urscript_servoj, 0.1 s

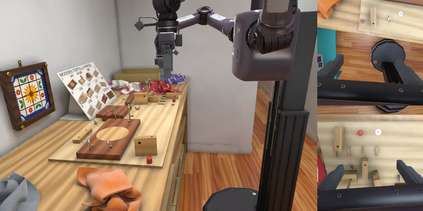R joints 127 52 -134 97 -73 22 129, 493 -324 1001, -2 5 -100, -2 100 5, 110. L joints -13 135 28 114 -76 42 137, 413 307 1150, 0 0 -100, 0 -100 0, 110. Torso joints 743. Base. Camera 362 1032 1279, 12 -94 -32, -99 -11 -4
servoj([2.2124, 0.9136, -2.3380, 1.6970, -1.2694, 0.3892, 2.2464]) # right
rq_move(0) # right
servoj([-0.2289, 2.3568, 0.4841, 1.9977, -1.3278, 0.7415, 2.3825]) # left
rq_move(0) # left
set_torso([0.743])
set_base([0.000, 0.000, 0.0000])

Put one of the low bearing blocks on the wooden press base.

servoj([2.2484, 0.9022, -2.3739, 1.7051, -1.2689, 0.3723, 2.2575]) # right
